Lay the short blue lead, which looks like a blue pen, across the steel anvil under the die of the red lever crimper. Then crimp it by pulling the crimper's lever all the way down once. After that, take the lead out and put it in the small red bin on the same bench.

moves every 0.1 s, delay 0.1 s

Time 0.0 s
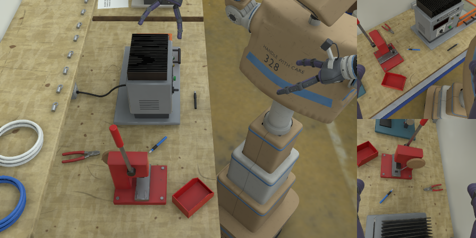C551 R485686503470565430406466509126t500426646i500574647e541614522 L582669424433561542555503583126t500575646i500426647e663657363

R501499501 L501499501
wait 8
R500499500t500501500i500499500
R492504497501502501500t500512500i500488500e498501497
R482509493502505503500e496502494
R471515489504508504500t500511499i500489499e489506484
R462519486505510505500t500507499i500490499e482512473
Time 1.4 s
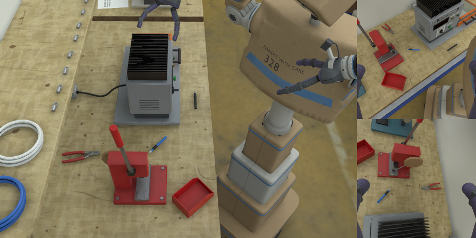C551 R480689501465566433408464513109t500437646i500563647e539615519 L582669424433561542555503583126t500575646i500426647e663657363

R454525482506511507500t500506500i500489500e476519465
R450529480506512510500t500505500i500488500
R450531480505511513500t500506500i500488499
R451533480505510516500t500507500i500488495
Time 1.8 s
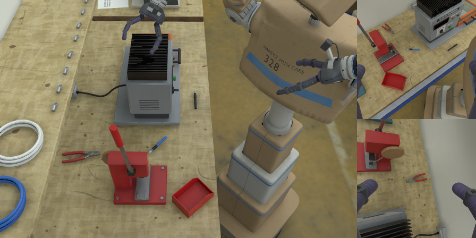C551 R460700493450567445414454523089t500444646i500550647e528625504 L582669424433561542555503583126t500575646i500426647e663657363

R452537480505508520500t500508500i500488489
R454539480505505524500t500508500i500487485
R458541481506500527500t500508497i500489489e475563459
R463542482507496529500t500508493i500489494e480578457
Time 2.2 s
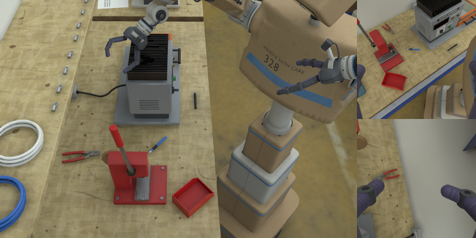C551 R439715485428553455433430525063t500454646i500533634e517645488 L582669424433561542555504583126t500575646i500426647e663657363

R471543484508490530500t500508490i500490498e485590462
R481540486510484529500t500512487i500494499e490585478
R491536490513480525500t500511491i500495500e494579488
R499531493515476521500t500509494e498576499
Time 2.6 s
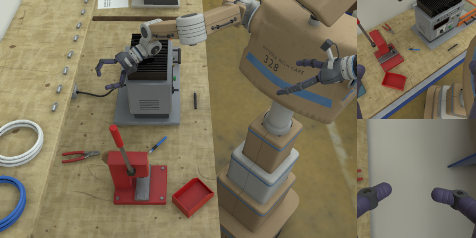C551 R426732478421530447462407504040t500467634i500523631e512680477 L582669424433561542555503583126t500575646i500426647e663657363

R506528495518474517500t500506498e502571505
R511525497520474513500t500505499
R516523497522475509500t500505500
R520523497524476506500t500504500
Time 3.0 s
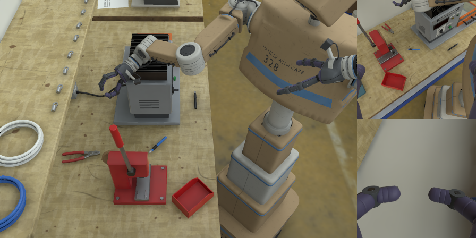C551 R429744475438532428487406469029t500475630i500521631e515709481 L582669424433561542555504583126t500575646i500426647e663657363

R525523498526476505500
R529524498526477505500
R532525500527478505500
R536527500528479505500
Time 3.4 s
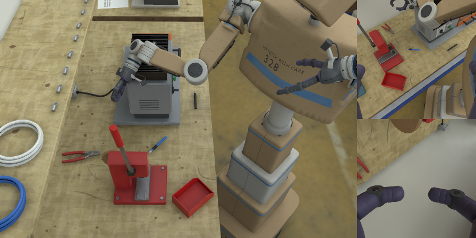C551 R440755474460557428509424435026t500478630i500521631e523729489 L582669424433561542555503583126t500575646i500426647e663657363

R539529502528480505500
R541530503528480506500
R543532506527479506500
R545533507526479506500e527530541
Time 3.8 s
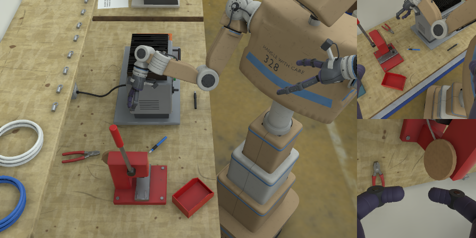C551 R456769475473581449536459416026t500478630i500521631e535746502 L582669424433561542556503583126t500575646i500426647e663657363

R545533510526478507500
R546533513525478507500
R540529514521480506500
R533524512517482505500
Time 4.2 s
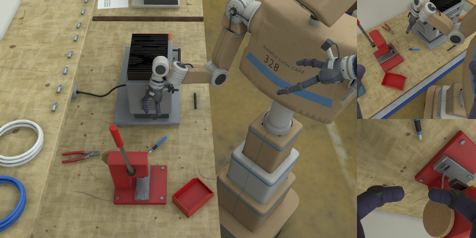C551 R475783480476594474563495422026t500478630i500521631e545755523 L582669424433561542556503583126t500575646i500426647e663657363

R525518510513486503500
R518512507508491502500
R510506504504495501500
hold
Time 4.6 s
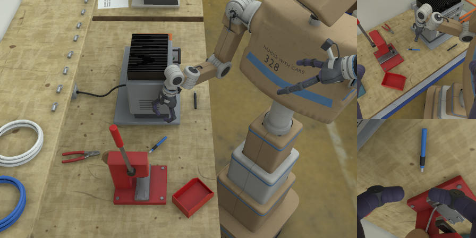C551 R485791483475596487575510435026t500478630i500521631e548756533 L582669424433561542555503583126t500575646i500426647e663657363

hold
hold
hold
R500498501
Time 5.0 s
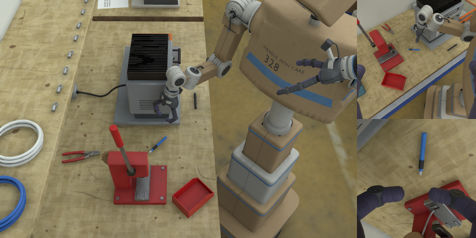C551 R485791483476596487576511436026t500478630i500521631e548756532 L582669424433561542555503583126t500575646i500426647e663657363

R500497502
hold
hold
hold
R500500501 L501501501
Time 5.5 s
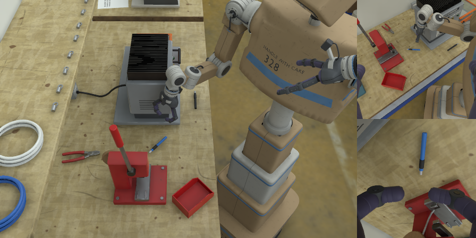C551 R485790484476596487576511436026t500478630i500521631e548756532 L582669424433561542555503583126t500575646i500426647e663657363

R500506501e502507496 L501506501e496510499
R501513500e505516494 L501513502e493519498
R501521501e506522494 L501520502e492525498
R501526501e507523494 L501526502e494528497
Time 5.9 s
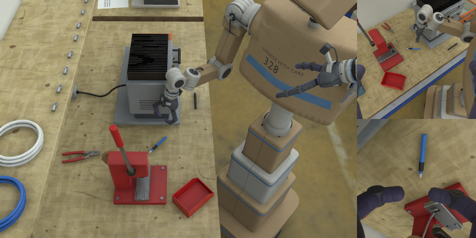C551 R485796483476596487576510436026t500478630i500521631e550761531 L582675424433561542555503583126t500575646i500426647e661663363

R500525501e506522494 L501525501e495527498
R501522501e504522495 L501522501e496525499
R501519501e501522496 L501519501e496523500
R501519501e501522497 L501519502e496523500
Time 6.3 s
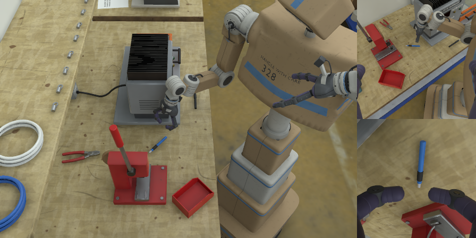C551 R485806484476596487576511436026t500478630i500521631e552770529 L582685424433561542555503583126t500575646i500426647e660674362

R500521501e501522496 L500521502e496524499
R500520501e501521495 L500521502e496523499
R500520501e502522495 L501521501e496524499
R501515500e500522494 L501516501e495521500
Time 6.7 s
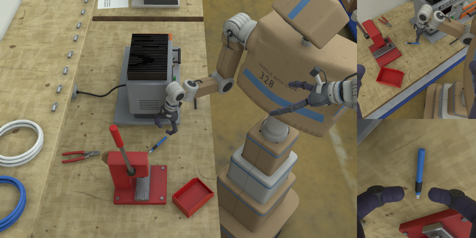C551 R485814484476596487576511436026t500478630i500521631e553777528 L582693424433561542555503583126t500575646i500426647e659681362

R501509501e500516494 L501508502e495514501
Re500507495
R500499501 L501499502
hold
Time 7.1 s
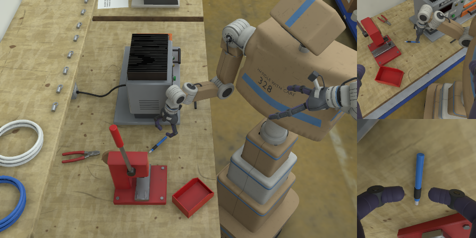C551 R485818484475596487576511436026t500478630i500521631e553784526 L582696424433561542555503583126t500575646i500426647e657687362

hold
hold
R500508501
R499517500
R499523500
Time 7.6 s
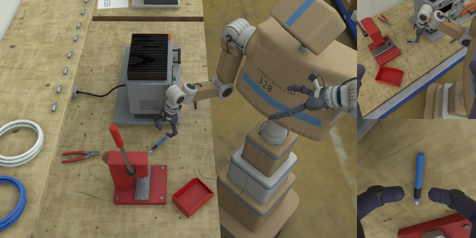C551 R485820483476596487576511436026t500478630i500521631e554784526 L582697424433561542555503583126t500575646i500426647e657687362

R499523501
R499519501
R500515501
R500513502
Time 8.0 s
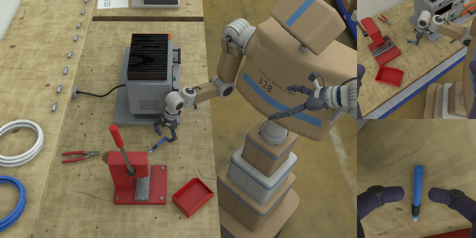C551 R484829483476596487576511436026t500478630i500521631e554784528 L582697424433561542555503583126t500575646i500426647e657687362

R500511502
hold
R500501501
hold
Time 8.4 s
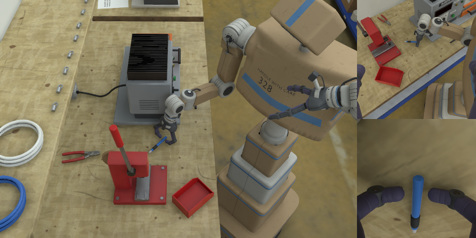C551 R484833483476596487576510436026t500478630i500521630e554784528 L583697424433561542555503583126t500575646i500426647e657687362

Ri500501501
hold
R500502501
R500503501
hold
Ri500502502
